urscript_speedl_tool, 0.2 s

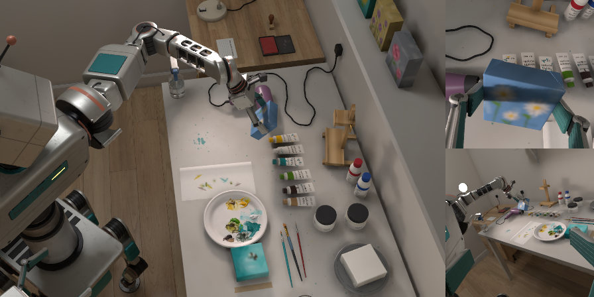R -400 1227 515, 60 21 77, 77 10 -63, 144. L 126 1435 1163, 52 85 -5, -9 -1 -100, 100. Camera 1586, -1 81 58, 100 1 0

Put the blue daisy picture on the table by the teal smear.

speedl(in_tool([0.000, 0.000, 0.000, 0.00, 0.00, 0.00]), a=5) # right
rq_move(0) # right
speedl(in_tool([-0.180, -0.009, -0.060, 0.00, -0.72, -0.05]), a=5) # left
rq_move(94) # left
